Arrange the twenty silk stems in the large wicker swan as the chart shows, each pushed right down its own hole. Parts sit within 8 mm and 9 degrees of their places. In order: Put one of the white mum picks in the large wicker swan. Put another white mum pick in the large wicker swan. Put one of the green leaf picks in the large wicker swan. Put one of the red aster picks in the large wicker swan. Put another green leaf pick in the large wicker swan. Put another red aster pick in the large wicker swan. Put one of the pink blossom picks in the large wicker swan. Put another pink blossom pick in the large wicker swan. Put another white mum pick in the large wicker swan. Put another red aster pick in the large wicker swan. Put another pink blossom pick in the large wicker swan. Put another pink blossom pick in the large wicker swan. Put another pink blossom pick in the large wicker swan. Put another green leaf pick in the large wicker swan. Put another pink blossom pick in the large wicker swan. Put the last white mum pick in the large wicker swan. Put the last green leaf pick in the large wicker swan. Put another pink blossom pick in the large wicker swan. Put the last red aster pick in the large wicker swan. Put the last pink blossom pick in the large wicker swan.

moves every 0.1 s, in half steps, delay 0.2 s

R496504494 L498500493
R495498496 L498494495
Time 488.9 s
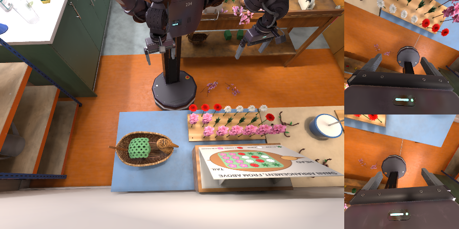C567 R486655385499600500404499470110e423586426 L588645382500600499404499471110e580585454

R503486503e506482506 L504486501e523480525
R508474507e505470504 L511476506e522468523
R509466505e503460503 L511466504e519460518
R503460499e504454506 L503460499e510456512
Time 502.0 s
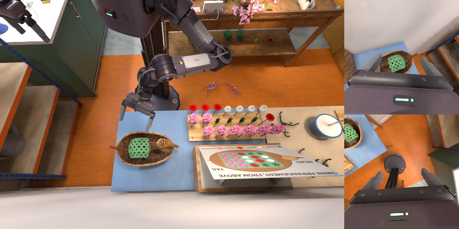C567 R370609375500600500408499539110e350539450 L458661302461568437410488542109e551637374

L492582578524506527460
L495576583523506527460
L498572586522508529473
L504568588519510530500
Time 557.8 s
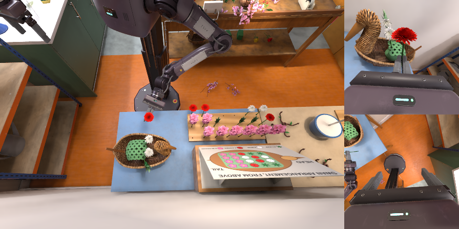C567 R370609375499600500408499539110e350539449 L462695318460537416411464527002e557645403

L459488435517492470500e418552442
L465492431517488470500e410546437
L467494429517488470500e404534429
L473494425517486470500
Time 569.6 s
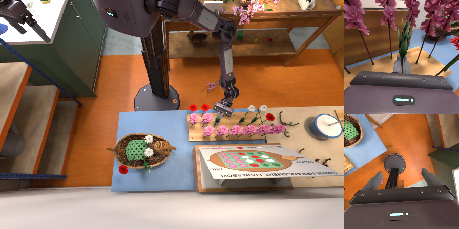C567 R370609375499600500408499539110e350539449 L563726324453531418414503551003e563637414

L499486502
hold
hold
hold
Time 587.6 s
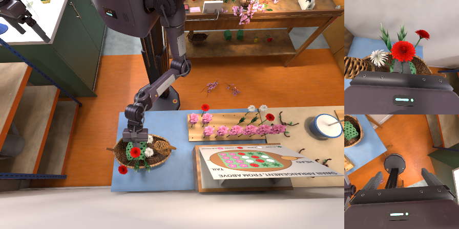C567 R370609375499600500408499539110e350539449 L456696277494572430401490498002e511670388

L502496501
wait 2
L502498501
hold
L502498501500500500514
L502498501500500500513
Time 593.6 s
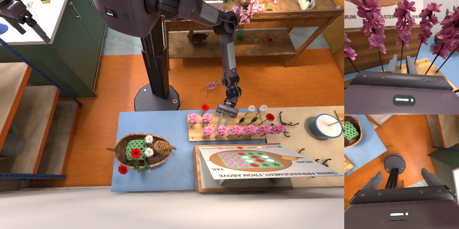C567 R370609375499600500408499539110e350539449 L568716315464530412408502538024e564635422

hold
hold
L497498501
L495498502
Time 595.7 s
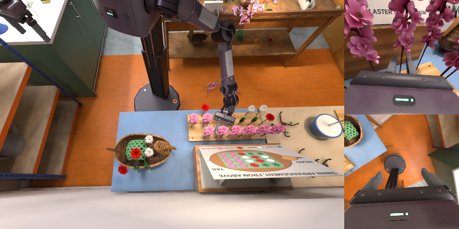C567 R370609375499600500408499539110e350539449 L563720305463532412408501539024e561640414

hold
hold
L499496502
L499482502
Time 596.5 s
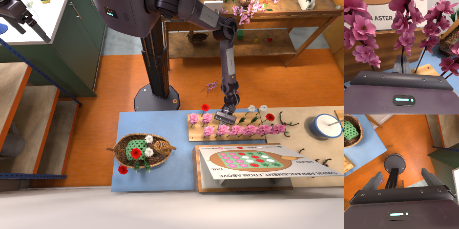C567 R370609375499600500408499539110e350539449 L563716305464532412408501539003e563637415

L499486502
hold
hold
hold
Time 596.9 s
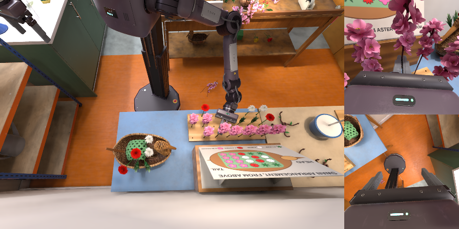C567 R370609375499600500408499539110e350539449 L563710305463532412408501539002e566631417

hold
hold
L500496506
hold
hold
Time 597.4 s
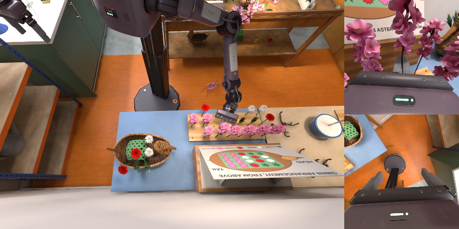C567 R370609375499600500408499539110e350539449 L563710305463532412408501539002e566631417

L499498502
hold
L501490515497498503500
L505476540491496507500
L502464568485496514500
L493452587480496516500
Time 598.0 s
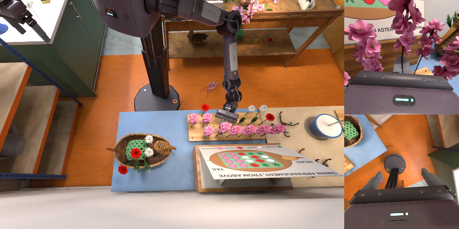C567 R370609375499600500408499539110e350539449 L563709306464531412408501538002e566631418

L476448593477500517500
L455452588476504519500
L430460573477506517500
L413468557481508512500
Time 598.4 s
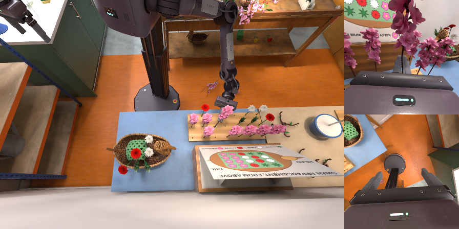C567 R370609376499600500408499539110e350539449 L562700323463515408407495536002e563629435

L399474541484510509500e486498527
L394482525489510507500
L390488511492508504500
L392492499497508501500
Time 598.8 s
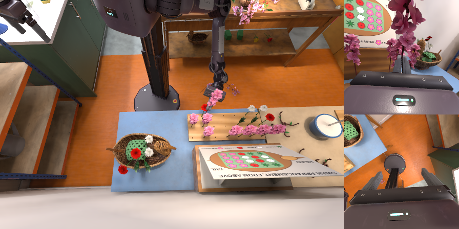C567 R370609375499600500408499539110e351539449 L544693335458498409410491542002e558630445

L392494488501506498500
L393496478503506497500
L397498473508504496500
L399498467511504493500
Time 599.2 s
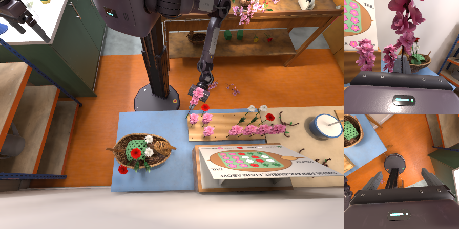C567 R370609375499600500408499539110e351539449 L521692335453495412412492547002e557631444

L400500463511502491500
L403500462513502492500
L404500460516500491500e497534454
L404498458518500489500e490540450
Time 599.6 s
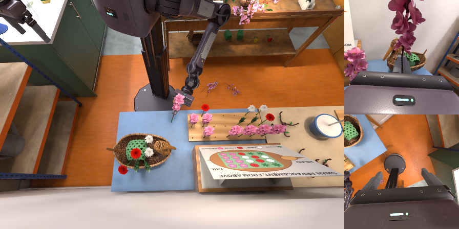C567 R370609375499600500408499539110e350539449 L498692327451503413413492548002e558636438

L404496458519500488500
L404496458522500486500
L407496457524500485500
L407494457525498483500
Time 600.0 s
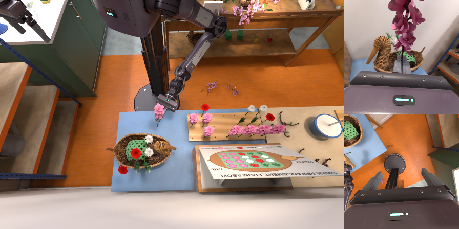C567 R370609375499600500408499539110e350539449 L477692317452518414412493547002e555645428

L409494456526498481500
L410494454526498479500
L415496453527500478500
L420498451527500476500
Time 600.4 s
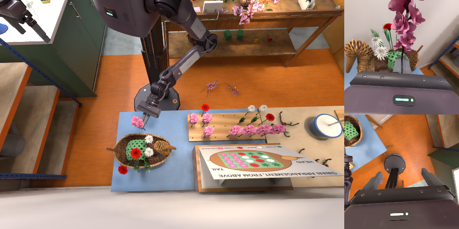C567 R370609375499600500408499539110e350539449 L456691307457539419411495545002e544659415

L427498449524500472500
L432500451523502470500
L441502450521502469500
L448504448519504469500
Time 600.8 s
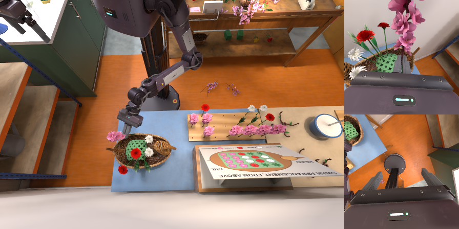C567 R370609375499600500408499539110e350539449 L438691295467561428410503544002e524668395

L454506444517504468500
L460510438516504467500
L466514433513504469500
L473516431510504470500
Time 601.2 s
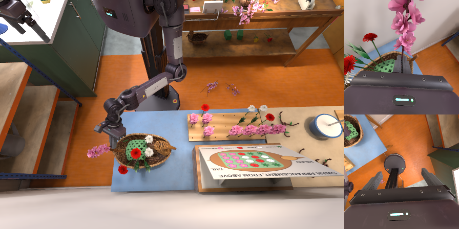C567 R370609375499600500408499539110e350539450 L426692283482578439414518548002e502666376

L483516439509504474500
L492512451507502481500
L498508470501502490500
L501502490499500496500
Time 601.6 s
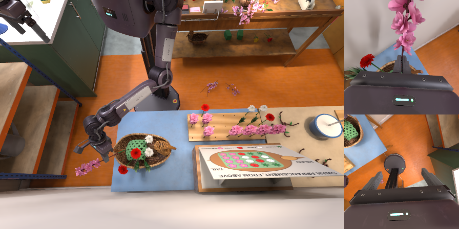C567 R369610375499600500408499539110e350539450 L419696268500585448422532553002e485653360

hold
hold
hold
hold
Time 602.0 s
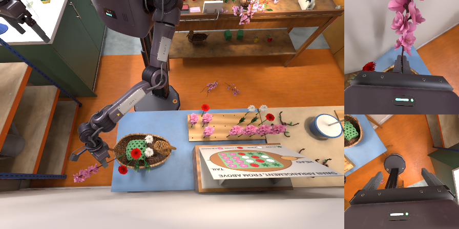C567 R370609376499600500408499539110e350539450 L418697264504586448424536554002e481649357

hold
L504498499
hold
hold
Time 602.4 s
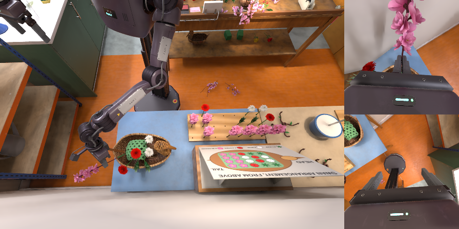C567 R370609375500600500408499539110e350539450 L419698264504586448424536554002e481649357

hold
L502518488500502500500
L502536477
L503536480
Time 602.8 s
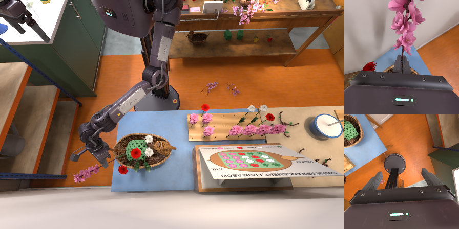C567 R370609376499600500408499539110e350539450 L419698263504586448424536554002e481649357

L506530487
L510522497
L513516506
L522516516
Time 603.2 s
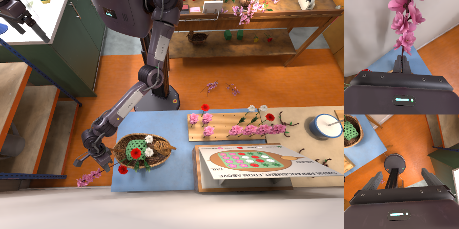C567 R369610375500600500408499539110e350539450 L419705259504586449424536554002e477645355

L526520522
L528522522
L527522520
L518510510
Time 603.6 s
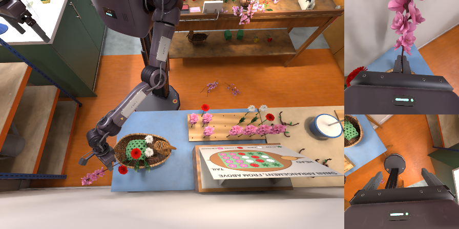C567 R370609376500600500408500539110e350539450 L422709261504586449424536554002e480649357

hold
L504498501
hold
L504498501500500500514
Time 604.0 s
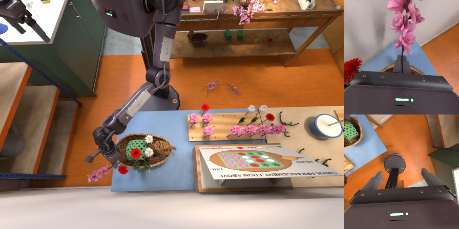C567 R370609375499600500408499539110e350539450 L426713264504586449424535554002e484652359

L504498501500500500513
hold
hold
hold
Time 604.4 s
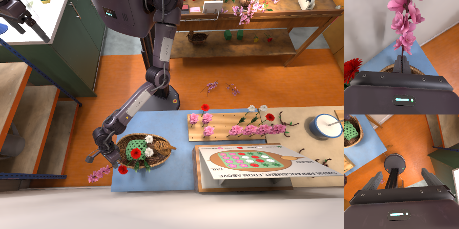C567 R369609375500600500408500539110e350539450 L426713264504586449424535554002e484652359

hold
hold
hold
hold
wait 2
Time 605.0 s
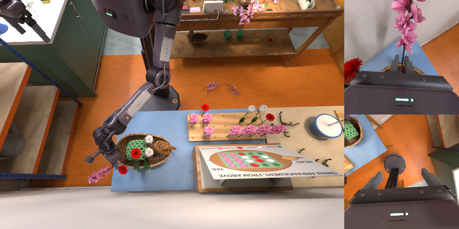C567 R370609375500600500408499539110e350539450 L426713263504586449424536554015e484652359

L501496504
hold
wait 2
L502474518
L503446535499500502500
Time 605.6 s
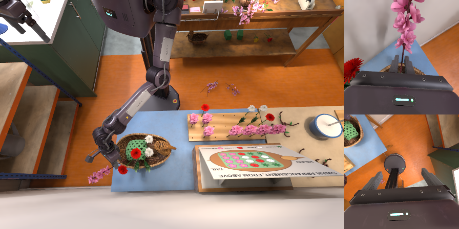C567 R370609375500600500408499539110e350539450 L426712264504586449424536554015e484652359

L512434551495502507500
L523436561494502513509
L542444569491500520500
L557454573489498526500
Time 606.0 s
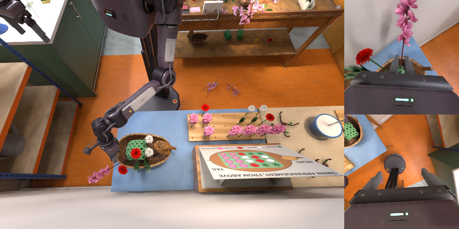C567 R369609375500600500408500539110e350539450 L427702272500585447423534554015e491657363

L570464573486496527500
L575470570484494528500
L580476568484490528500e596512595
L583482565485484526500
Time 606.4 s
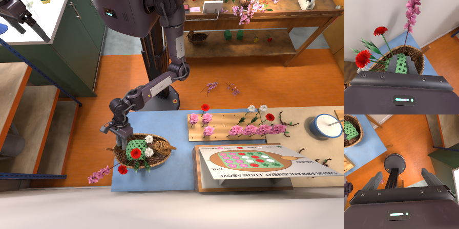C567 R370609376500600500408500539110e350539450 L440692287486578439417524550024e509667380

L586488564485482524500
L588494562486480523500
L592502559487476519500
L592514557488472515500
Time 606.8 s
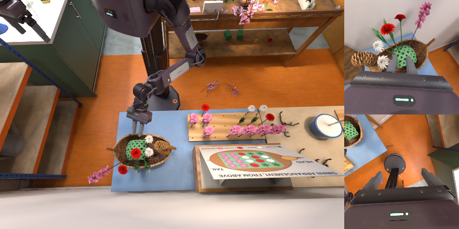C567 R370609375500600500408500539110e350539449 L458689301479567429408511538024e531666400

L591528555489470513500e552454564
L590542550489468509500
L591554544490466503500
L589564537492464499500
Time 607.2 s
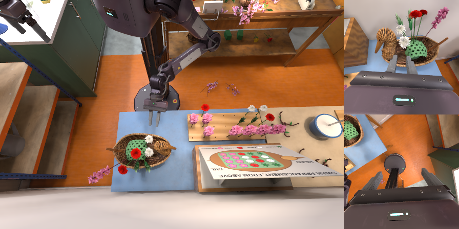C567 R370609375499600500408499539110e350539449 L478693313487558420402502518024e549655416

L586570532492464497500
L585574529495464496500
L589568529495464496500
L593560532495464496500
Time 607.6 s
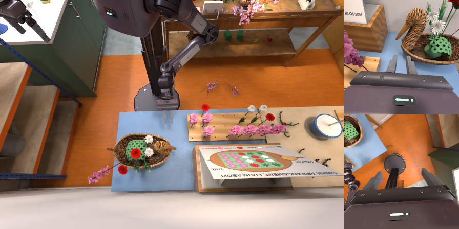C567 R370609375499600500408499539110e350539449 L497707321509554416400503492024e548653428

L594548535495466496500
L589534535492470497500
L572520531494478498500e497496514
L549510523498486499500
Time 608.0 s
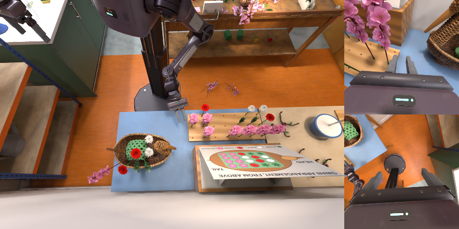C567 R370609375499600500408499539110e350539449 L517719327531550419406504466024e542656435

L526502511498492499500
hold
hold
hold
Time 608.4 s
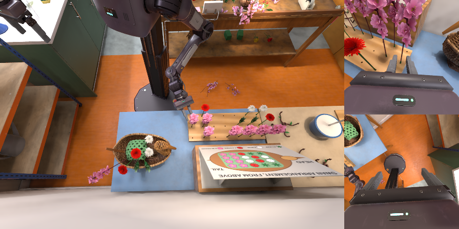C567 R370609375499600500408499539110e350539449 L526721331539548421410504457024e542654437

hold
hold
hold
L499500502
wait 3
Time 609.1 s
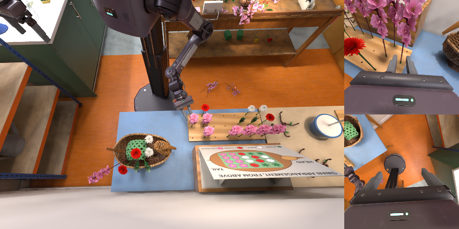C567 R370609375499600500408499539110e350539449 L526721331539548421410504457024e541655437

L508510482
L518522462501502498500
L519524456
L517520464502500501500
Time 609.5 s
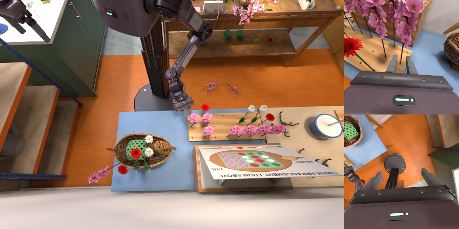C567 R370609376499600500408499539110e350539449 L527723328539547421410504457024e541655436

L511512481
hold
hold
L499496504500500500476
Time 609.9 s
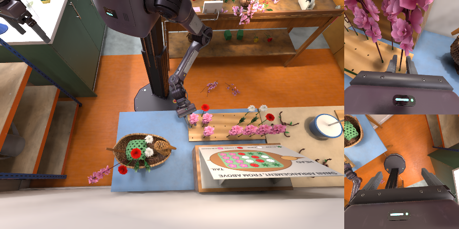C567 R370609375499600500408499539110e350539449 L530727321539548422409505458024e541658431

hold
hold
hold
hold
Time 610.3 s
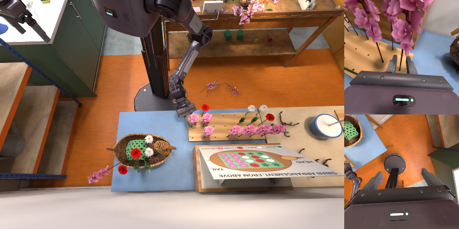C567 R370609376499600500408499539110e350539449 L530727322539548422409505458024e541658431

hold
hold
hold
L497496501
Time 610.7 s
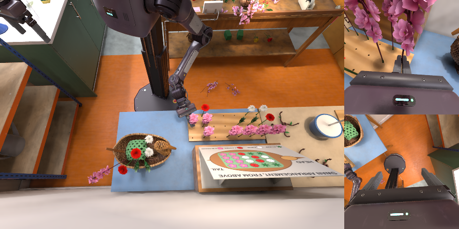C567 R370609375499600500408499539110e350539449 L530727322539548422410505458002e541658431

L497484503
L497466503
L497450503
L499446502
L499464502e515488499
